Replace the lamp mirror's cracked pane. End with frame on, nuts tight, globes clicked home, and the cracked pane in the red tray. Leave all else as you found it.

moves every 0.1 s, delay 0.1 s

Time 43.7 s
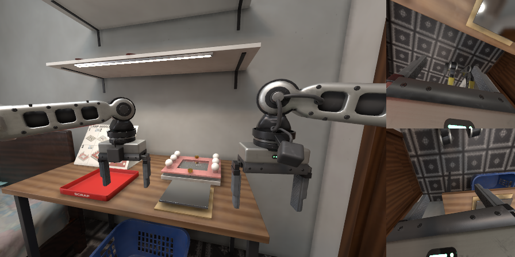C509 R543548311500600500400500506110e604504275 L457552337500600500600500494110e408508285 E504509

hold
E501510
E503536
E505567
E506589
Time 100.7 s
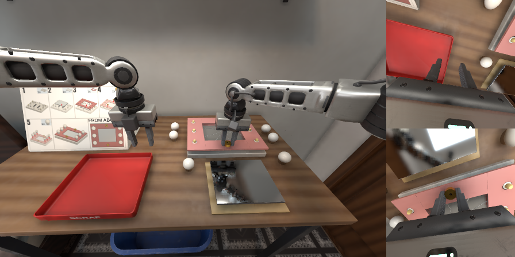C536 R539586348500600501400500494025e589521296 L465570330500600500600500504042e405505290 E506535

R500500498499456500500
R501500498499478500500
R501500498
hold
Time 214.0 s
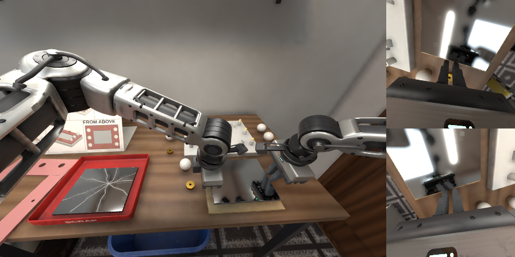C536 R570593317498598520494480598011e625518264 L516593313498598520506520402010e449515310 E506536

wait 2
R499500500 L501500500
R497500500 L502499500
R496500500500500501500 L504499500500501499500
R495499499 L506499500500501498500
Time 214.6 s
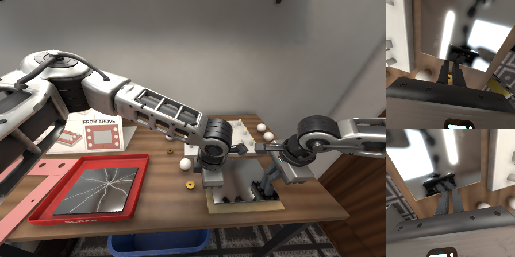C536 R569593317498598520494480598011e625518264 L516593313499598520506520402010e450515310 E506536

R494499499500499502500 L507498500
R492498499 L508497500500501497500
R491495499 L509495501
R491492499 L509492500
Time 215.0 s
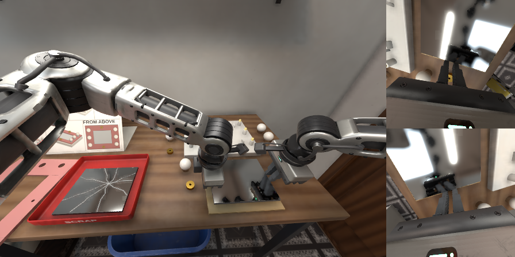C536 R569593316499598520494480598011e625518264 L516593313499598520505520402010e450515310 E506536

R491490499 L509488500
R491488499 L509486500
R491481499e500491496 L509480500e498488497
R492476499e500489495 L509475500
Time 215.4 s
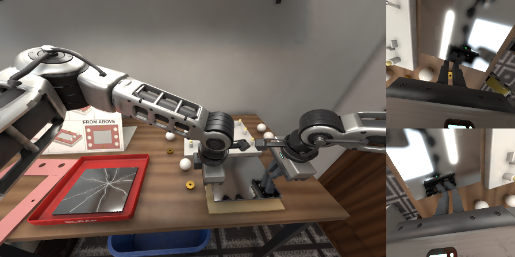C536 R569589316499598519494481598011e625517264 L516589313498598519506519402010e449513310 E506535

R492477499 L509475500
R491482499 L509481500
R491489499 L509488500
hold
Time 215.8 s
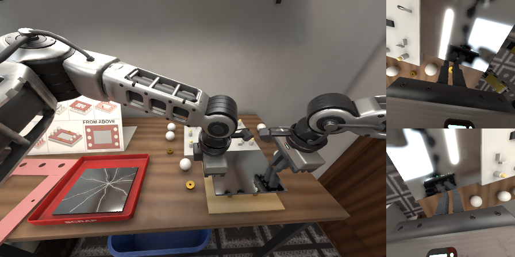C536 R569581316499598520494480598011e625513262 L516581313498598520506520402010e448508308 E506536

R492498499
hold
R492499501 L509498502
R490499508 L508498509
R489499517 L506498518
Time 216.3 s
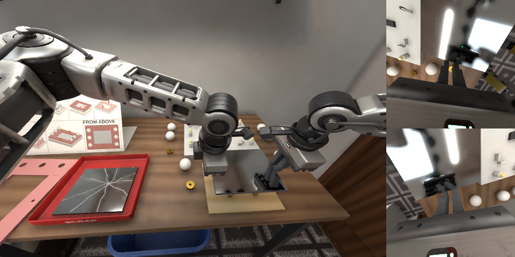C536 R569580317499598520494480598011e625513262 L516580314498598520505520402010e448508308 E506536

R487499529 L505498529
R486498538 L504498538
R485498543 L503497544e497507502
R485498544 L502497545e499507502
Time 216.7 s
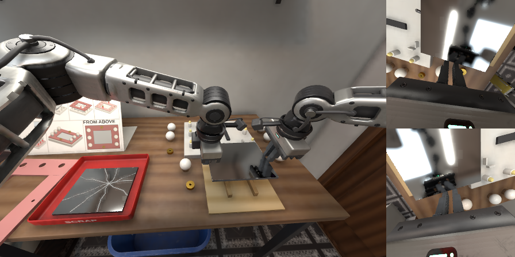C536 R567580328499598519494481598011e620512270 L515580325498598519505520402010e446511309 E506535

R485498545 L502497545e502507502
R485499545 L502498545
R485499545e472504526 L502498545
R485498545e469505526 L502498545
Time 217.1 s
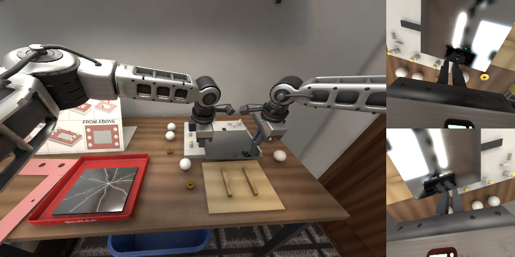C536 R565580347499598519494481598011e609513281 L512580344499598519505519402010e446514310 E506536

R485498545e466509526 L502498545
R485499544e464512524 L503498543
R486499537 L503498537
R486499529 L504498529
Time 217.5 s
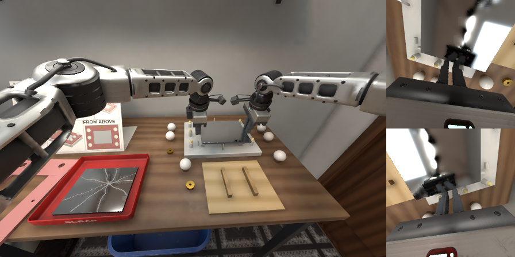C536 R562581366499598519494481598011e595517292 L510580363499598519506519402010e452519311 E506536

R488501518 L506501518
R489504509 L507504509
R490503503501498503500
hold
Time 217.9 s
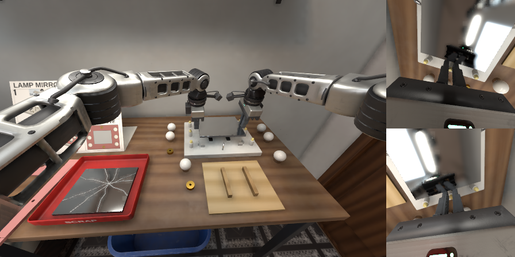C536 R561582375499598519494481598011e586521297 L509582372499598519505519402011e457522311 E506536

hold
hold
R490502499 L508502498501500497500
R490506499 L508506498
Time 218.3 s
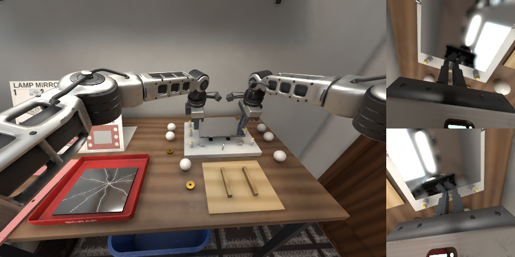C536 R561582375498598520494480598011e586521297 L508582373499598520506520402011e457523311 E506536

R490510499 L508509498
R490511499 L508510498
R490510499 L508509498
R490508499 L508508499
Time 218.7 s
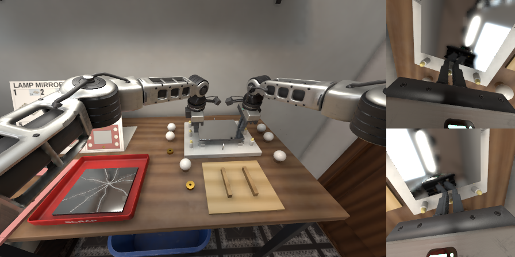C536 R561587375498598520494480598011e586523297 L508587372499598520506520402010e457524312 E506536

R490507499 L508507499
R490507499 L508506499
R490507499 L508506499
R491506499 L508505499
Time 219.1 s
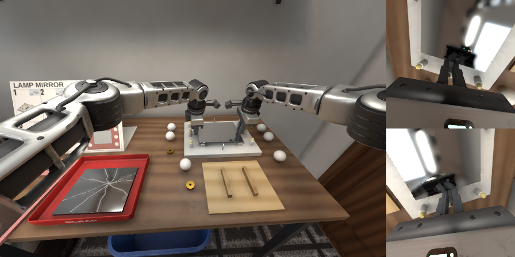C536 R561590375498598520494480598011e586525297 L508590372499598520506520402011e457526312 E506536

R491503499 L509503499
hold
hold
R493500500499499501500 L507500499500501499500
R496500500 L505500500
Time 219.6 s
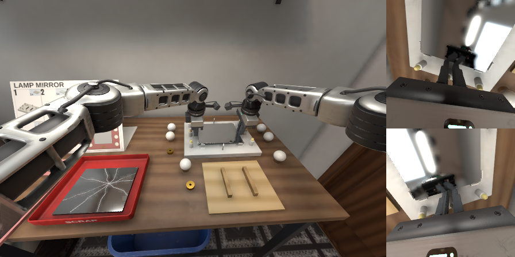C536 R561591375498598520494480598011e586526298 L508591372499598520506520402011e457527312 E506536

R498500500500500500500 L503501500500501500500
R500500500 L500501501
R502500500 L499501501
R503498500 L498499500
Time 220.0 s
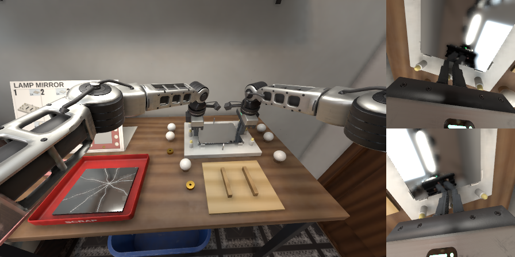C536 R561591375499598520494480598011e586526298 L508591373498598520505520402010e458528312 E506536

R502489500 L499489500
R500480499 L499479499e498485499
R499474495 L500474494
R498475487 L500475488
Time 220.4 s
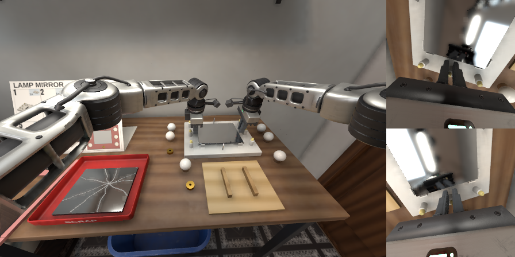C536 R561587375498598520494480598011e587524297 L508587372499598520505520402010e456525312 E506536

R495483476 L500484476500500499500
R493494466500499501500 L500493466
R491499460e528485481 L500498459500500499500
R491500459500499502500e524486482 L501500458499500498500
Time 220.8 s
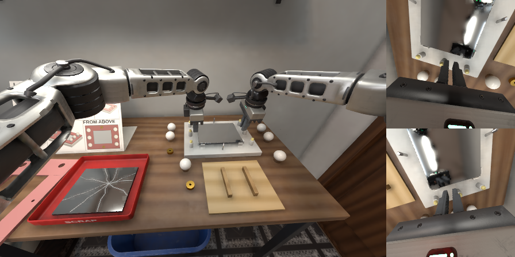C536 R559580366498598520494480598011e595517292 L508580363500598521505520402010e449518311 E506536

R492500465 L500501465
R495501475499499501500 L500501476e491492497
R497501488 L500500487e496494498
R499500496
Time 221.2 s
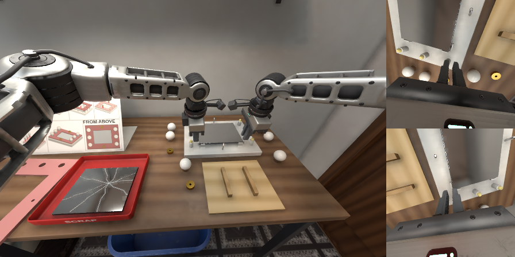C536 R556580351496598521493479598011e604512285 L508580348502598520506520402010e441514310 E506536

hold
R500500500 L501501500500500500500
L501500500
hold
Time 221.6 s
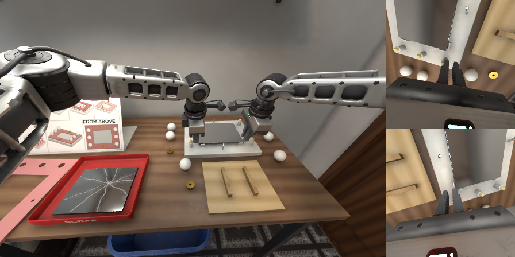C536 R556579350496598520493480598011e604512285 L508580347502598520506520402010e441514310 E506536

B500500504
B500500511
B500500519
B500500526
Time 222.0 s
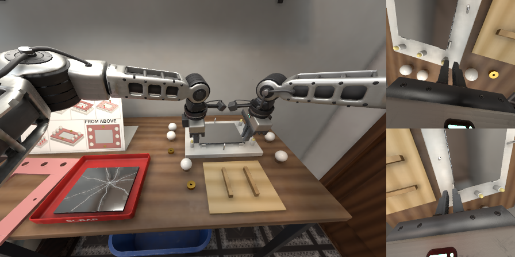C536 R556580350496598520493480598011e604512285 L508580347501598520506520402010e441514310 E506536

R499500500 L499500500 B500500534
B500500541
B500500548
L499500500 B500500554
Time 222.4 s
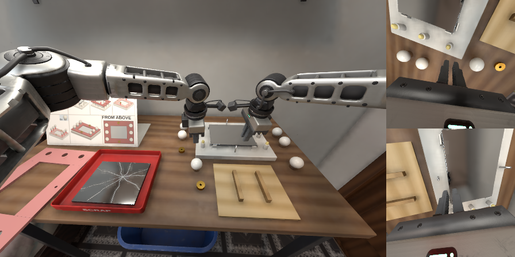C536 R556580350496598520493480598011e604512285 L508580347502598520506520402010e441514309 E506536

R499500501 L499500500500499500500 B500500559
B500500565
B500500570
B500500574
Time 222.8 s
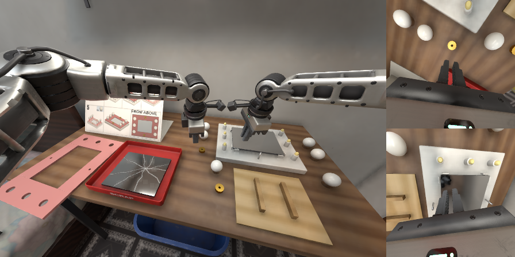C536 R555580350496598520493480598011e604512286 L507580347501598520507520402010e441514309 E506536

B500500577
B500500580
B500500583
B500500584
